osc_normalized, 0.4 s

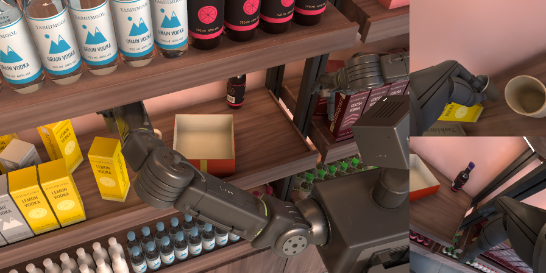R 347 12 272, 0 0 -100, 100 0 0, 81, tips 13 -10 103, 18 89 104, 3 90 105, -11 90 102, -24 88 86. L 542 542 166, 2 7 -100, -91 -41 -5, 0, tips 12 -31 105, 20 -42 105, 5 -46 105, -8 -35 48, -18 -35 43. Camera -334 500 1034, 64 -17 -75, -25 -97 0

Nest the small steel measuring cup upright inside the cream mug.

[0.003, 0.001, -0.001, 0.000, 0.000, 0.000, -1.00, 0.000, 0.000, 0.000, 0.000, 0.000, 0.000, 0.000, 0.000, 0.000, 0.000, 0.000, 0.000, 0.000, 0.000, 0.000, 0.011, -0.207, 0.002, -0.004, 0.088, -0.409, 1.00, 0.000, 0.000, 0.000, 0.000, 0.000, 0.000, 0.000, 0.000, 0.000, 0.000, 0.000, 0.000, 0.000, 0.000, 0.000]
